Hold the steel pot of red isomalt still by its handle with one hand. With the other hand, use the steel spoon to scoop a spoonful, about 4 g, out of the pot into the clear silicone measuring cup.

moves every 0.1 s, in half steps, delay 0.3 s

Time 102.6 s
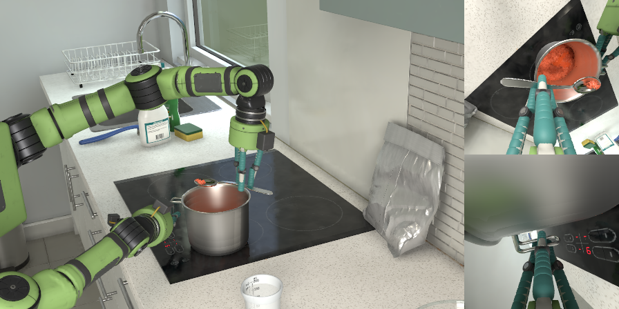C522 R452661566525528593542583464012e399642455 L496638553486599498403485481017e444591589

hold
hold
hold
hold
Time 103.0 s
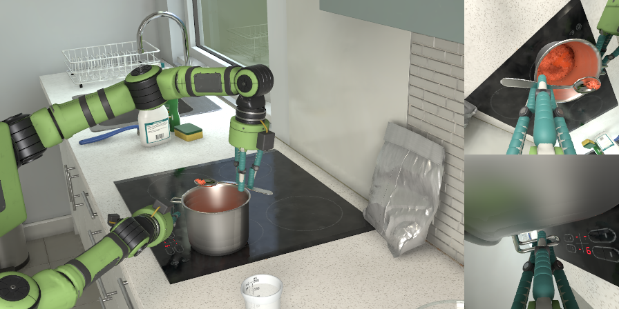C522 R452661566525528593542583464012e399642455 L496638553485599498403485481017e444591589

hold
hold
hold
hold
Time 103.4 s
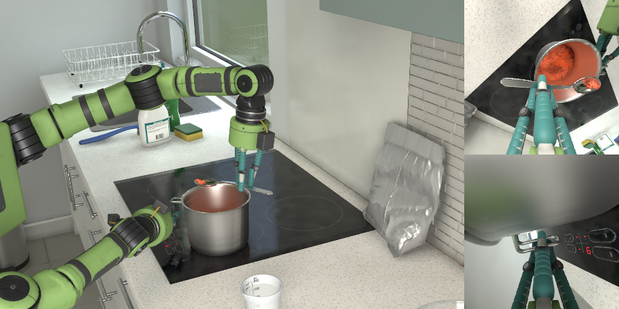C522 R452661566525528593542583464012e399642455 L496638553485599498403485481017e444591589

hold
hold
hold
hold
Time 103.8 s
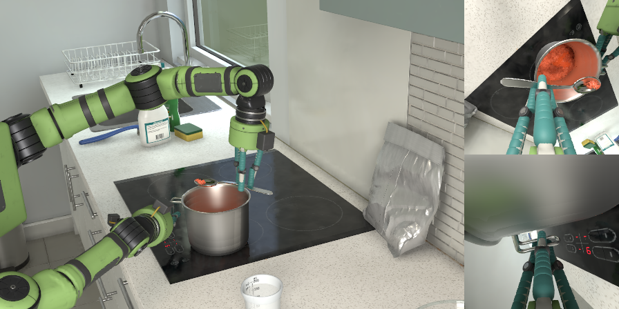C522 R452661566525528593542583464012e399642455 L496638553486599498403485481017e444591589

hold
hold
hold
L504498491500492500500
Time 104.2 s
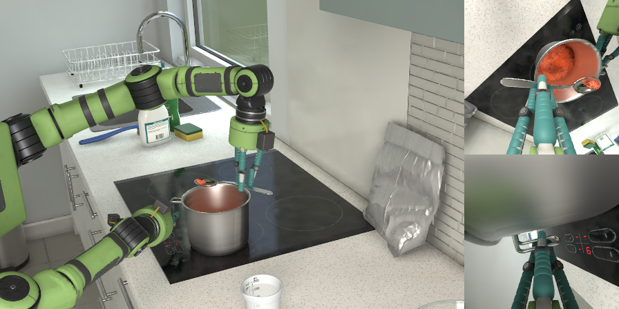C522 R452661566525528593542583464012e399642455 L496638553485599498403485481017e444591589

L509496479498484500500
L514494464496474499500
L519492453492466498500
L523490444492460498500
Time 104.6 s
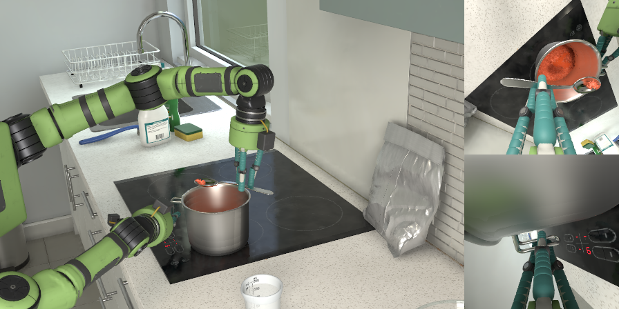C522 R453661566525528593542583464012e399642455 L496638553486599498403485479017e444591589

L526490440490456498500e508492459
L529492439491454496500
L529494439491454496500
L529496439491454496500
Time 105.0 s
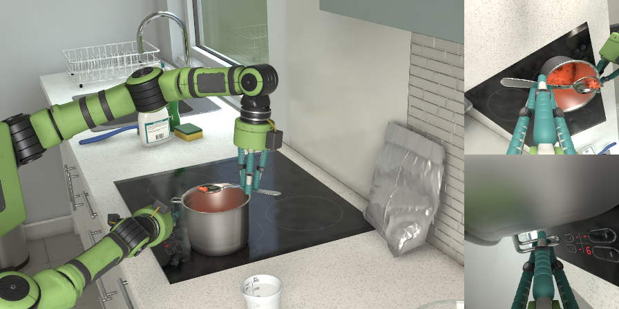C522 R453661566525528593542583464012e399642455 L499636545487599491409485461017e445591584

L528500441490454498500
L526502440490454498500
L527506438490456498500
L527510438490456498500
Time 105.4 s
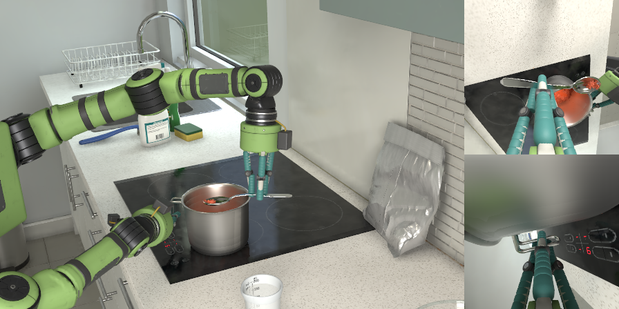C522 R453661566525528593542583464012e399642455 L504635535493598483423484439017e447590576

L529512439492454498500
L528514441492454498500
L528518441491454496500
L528518441491454496500
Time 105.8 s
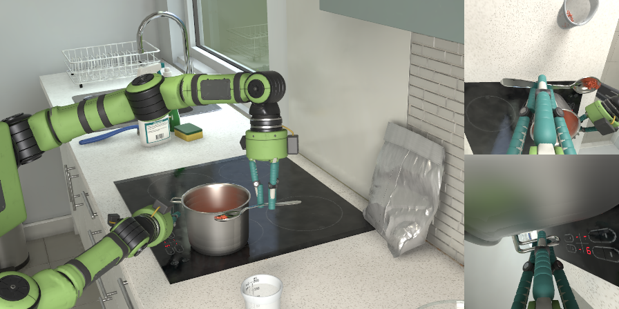C522 R453661566525528593542583464012e399642455 L508637524499597477441481422017e447591570

L528518441491456496500
L530518443490456498500
L527518445490458498500
L523514454492466498500
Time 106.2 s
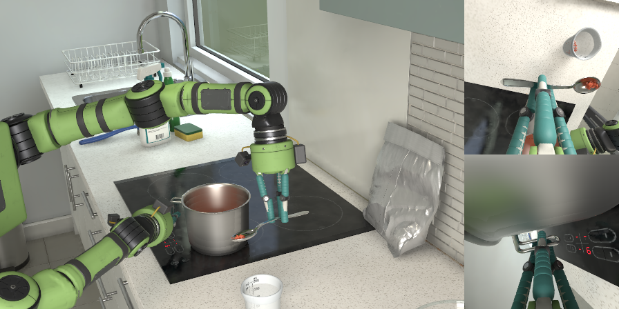C522 R453661566525528593542583464012e399642455 L513639514507596473464477410017e448593564

L516512467495474497500
L510506482
L504502493
L500500498500498500500
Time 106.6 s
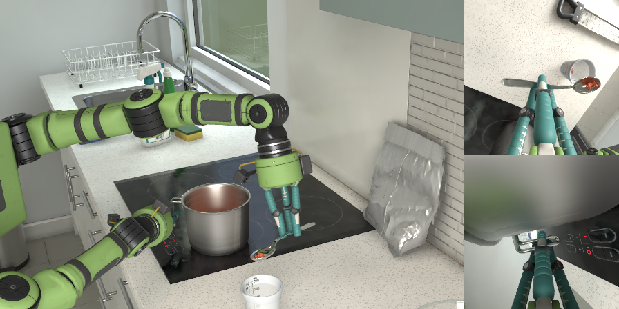C522 R452661566525528593542583464012e399642455 L517642505514595471485473405017e448596556

hold
hold
L500500500
hold
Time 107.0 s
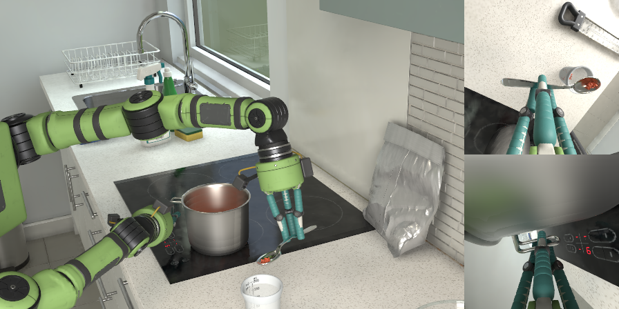C522 R452661566525528593542583464012e399642455 L518643504517594471489472404017e448596554

hold
hold
hold
hold
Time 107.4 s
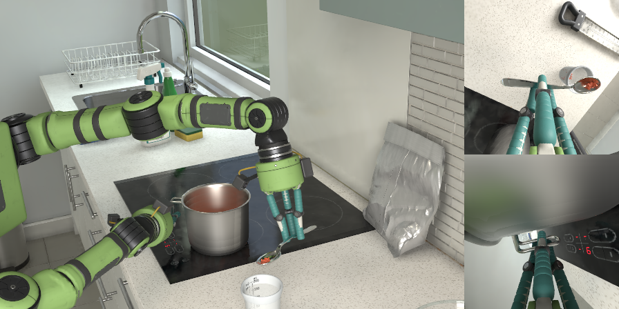C522 R452661566525528593542583464012e399642455 L518643504516594471489473404017e447596554

hold
hold
hold
hold
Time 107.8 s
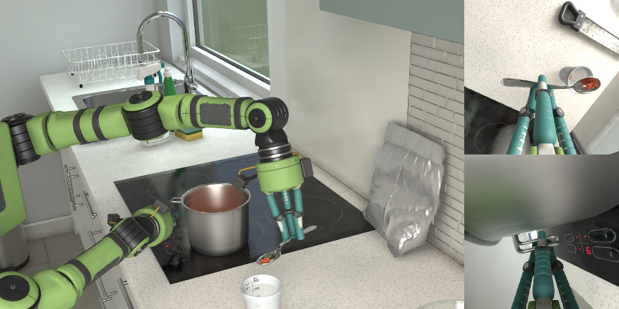C522 R452661566525528593542583464012e399642455 L518643504516594471489473404017e447596554

hold
hold
hold
hold
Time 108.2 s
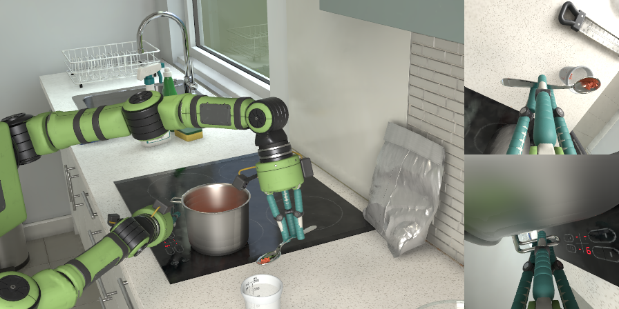C522 R452661566525528593542583464012e399642455 L518643504516594471489473404017e447596554

hold
hold
hold
hold
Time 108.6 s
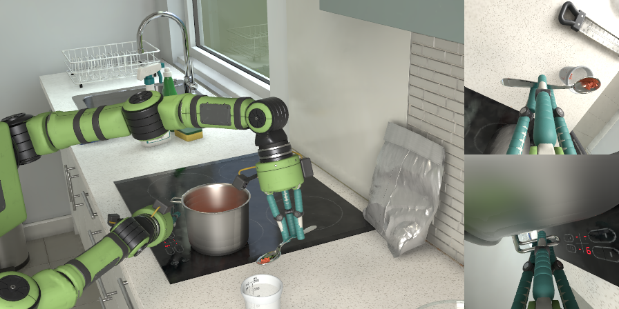C522 R452661566525528593542583464012e399642455 L518643504516594471489473404017e447596554

hold
hold
hold
hold
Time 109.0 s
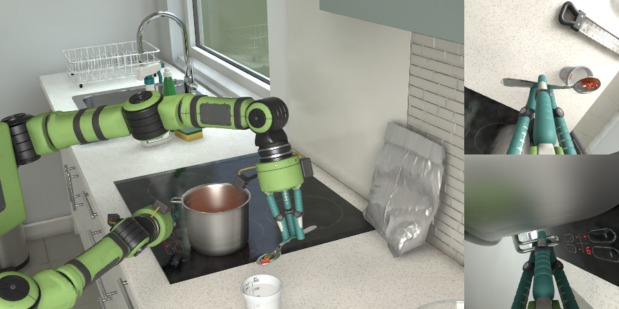C522 R452661566525528593542583464012e399642455 L518643504516594471489473404017e447596554

hold
hold
hold
hold
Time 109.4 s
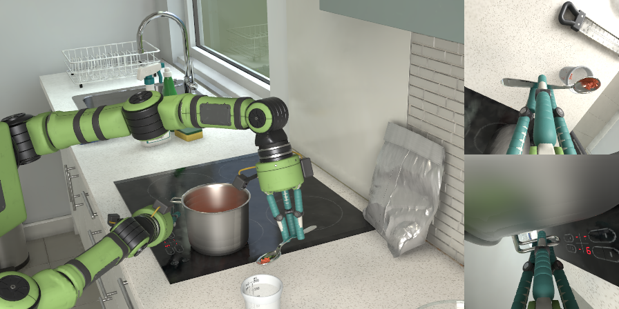C522 R452661566525528593542583464012e399642455 L518643504516594471489473404017e447596554

hold
hold
hold
hold
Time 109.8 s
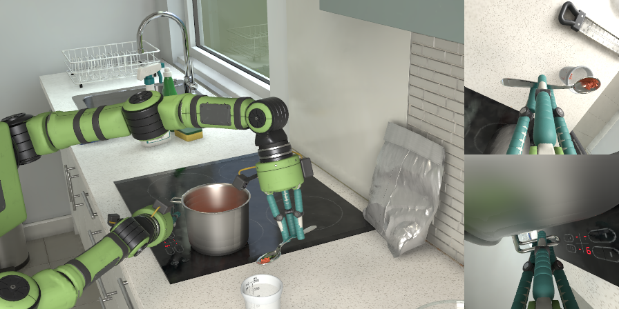C522 R452661566525528593542583464012e399642455 L518643504516594471489473404017e447596554

hold
hold
hold
hold
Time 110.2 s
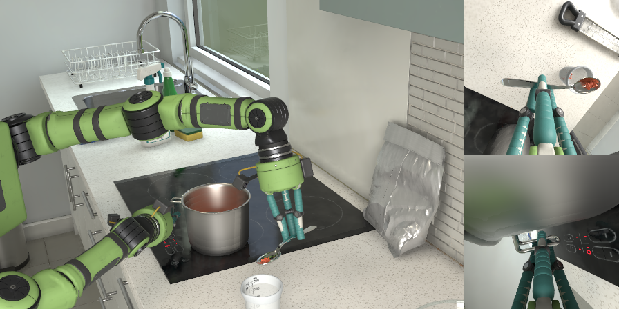C522 R452661566525528593542583464012e399642455 L518643504516594471489473404017e447596554

hold
hold
hold
hold
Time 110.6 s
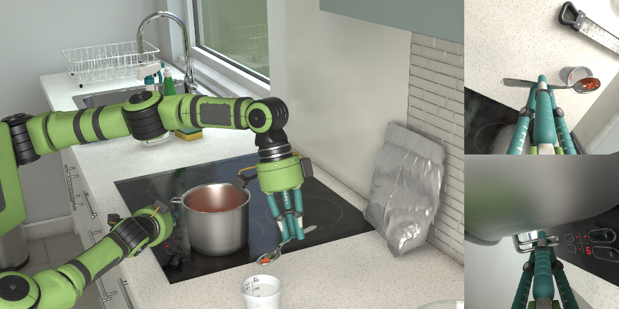C522 R452661566525528593542583464012e399642455 L518643504516594471489473404017e447596554

hold
hold
hold
hold
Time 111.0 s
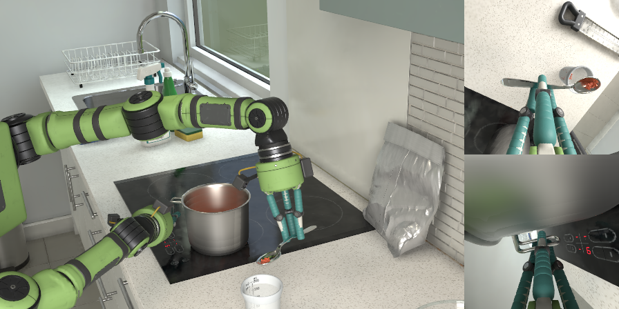C522 R452661566525528593542583464012e399642455 L518643504516594471489473404017e447596554

hold
hold
hold
hold
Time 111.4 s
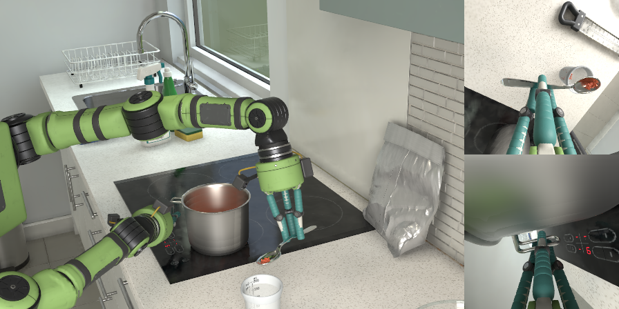C522 R452661566525528593542583464012e399642455 L518643504516594471489473404017e447596554

hold
hold
hold
hold
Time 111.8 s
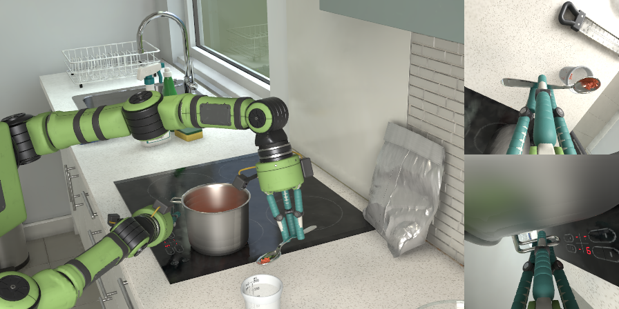C522 R452661566525528593542583464012e399642455 L518643504516594471489473404017e447596554

hold
hold
hold
hold
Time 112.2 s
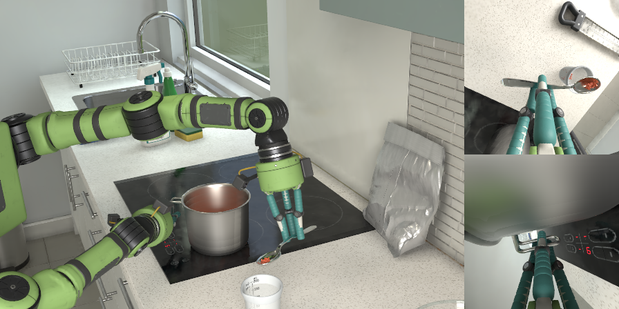C522 R452661566525528593542583464012e399642455 L518643504516594471489473404017e447596554

hold
hold
hold
hold
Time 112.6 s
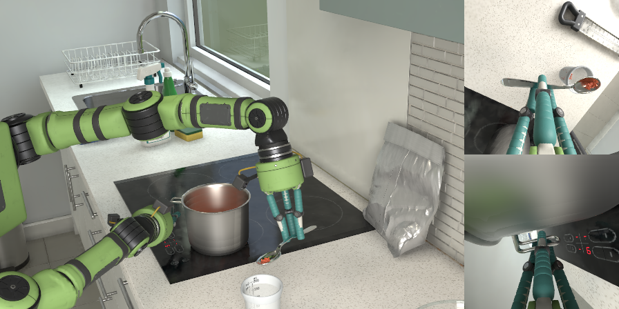C522 R452661566525528593542583464012e399642455 L518643504516594471489473404017e447596554

hold
hold
hold
hold
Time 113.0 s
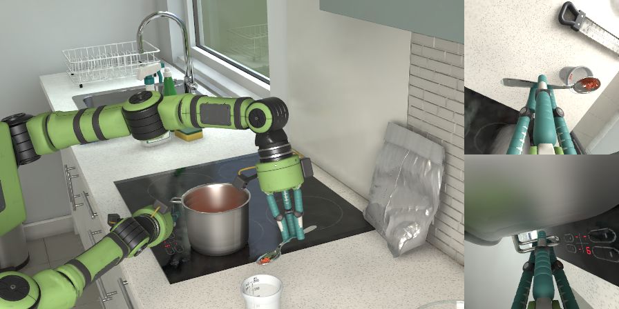C522 R452661566525528593542583464012e399642455 L518643504516594471489473404017e447596554

hold
hold
hold
hold
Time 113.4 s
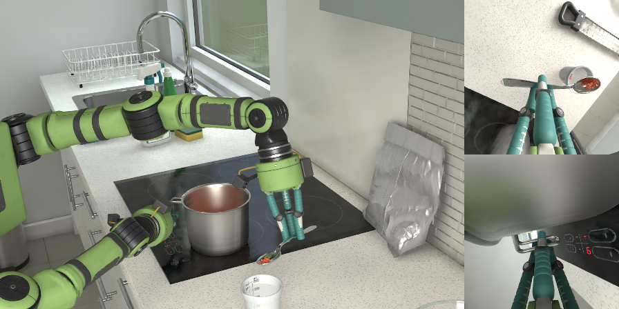C522 R452661566525528593542583464012e399642455 L518643504516594471489473404017e447596554

hold
L496512493
L493524488e500500508
L488536483502500499500
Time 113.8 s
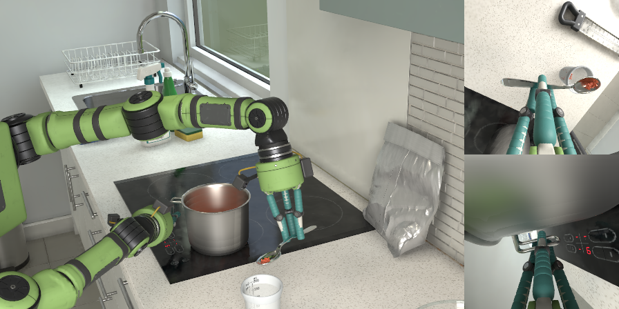C522 R452661566525528593542583464012e399642455 L518643504516594471489473404017e447596554

L488534483506498493500
L489516487514496483500
L491494494520496474500
L492476500527496465500
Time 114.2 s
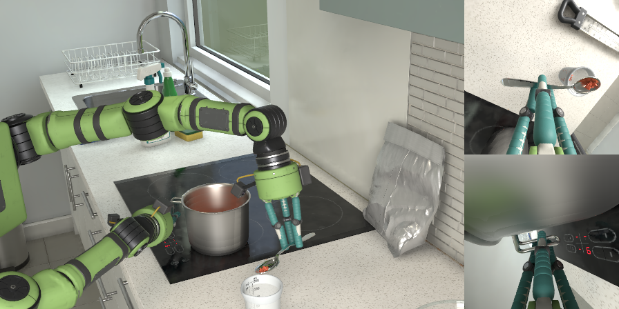C522 R452661566525528593542583464012e399642455 L517647502517594472489473404017e448597555

L493466503532494460500
L492462500534494459500
L488462497536494459500
L485464494536494459500
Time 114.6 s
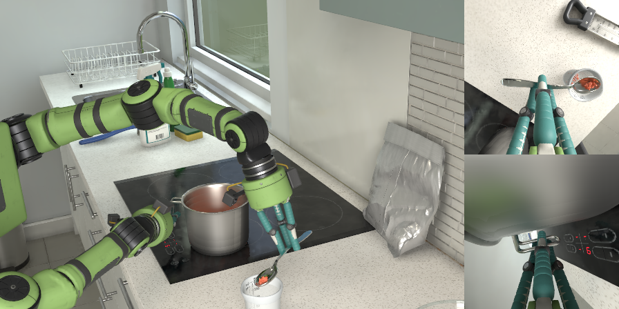C522 R453661566525528593542583464012e399642455 L515646501532593484488487402017e447592559

L483466492534494461500e483468467
L484470490529494464500e489484469
L484474490526494469500e493496470
L480476487526494469500
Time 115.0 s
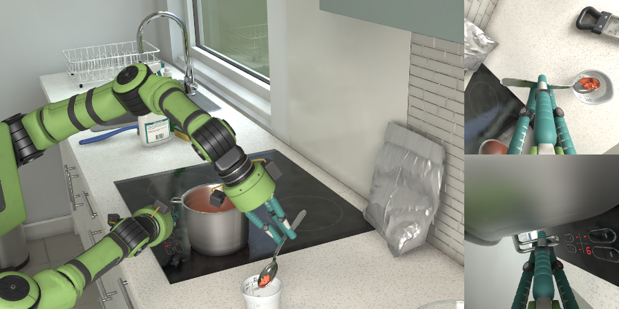C522 R453661566525528593542583464012e399642455 L513640500554584504491510401017e444583557

L475476482528494466500
L472476479532494460500e484500443
L469478476534494459500e486512437
L467482474534494459500e490528436
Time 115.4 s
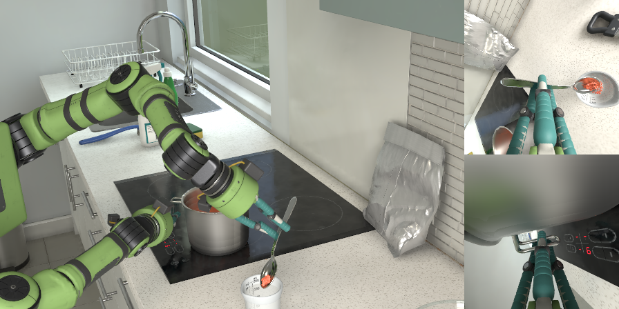C522 R453661566525528593542583464012e399642455 L510636499569570518498526404017e442581551

L466484472535494457500e485532431
L465488473534494459500
L467488476531494462500
L474490480525494471500
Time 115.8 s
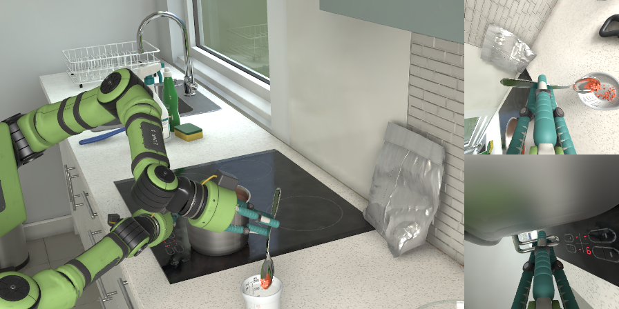C522 R453661566525528593542583464012e399642455 L505632495582547532510543410017e440582542

L481492485517496479500
L490496491509498488500
L495498497
hold
